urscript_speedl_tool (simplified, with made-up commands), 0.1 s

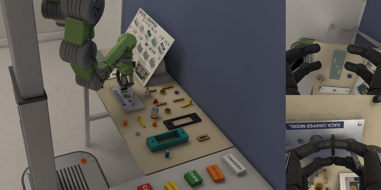R -21 996 1383, -1 100 0, -42 0 91, 0, tips 18 -7 130, 18 6 129, -18 7 129, -18 -7 129. L -280 902 1835, 0 100 0, 85 0 53, 44, tips 18 30 131, 18 -30 131, -18 -30 131, -18 29 130. Base. Camera 1050, 5 60 80, 100 -8 0

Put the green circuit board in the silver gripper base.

right: speedl(in_tool([-0.002, -0.018, 0.001, 0.00, 0.00, 0.00]), a=5)
right: rq_move(255)
right: set_thumb([0.000, 0.000, 0.000])
right: set_index([0.000, 0.000, 0.000])
right: set_middle([0.000, 0.000, 0.000])
right: set_ring([0.000, 0.000, 0.000])
left: speedl(in_tool([0.000, 0.000, 0.000, 0.00, 0.00, 0.00]), a=5)
left: rq_move(166)
left: set_thumb([0.000, 0.000, 0.000])
left: set_index([0.000, 0.000, 0.000])
left: set_middle([0.000, 0.000, 0.000])
left: set_ring([0.000, 0.000, 0.000])
set_base([0.000, 0.000, 0.00])
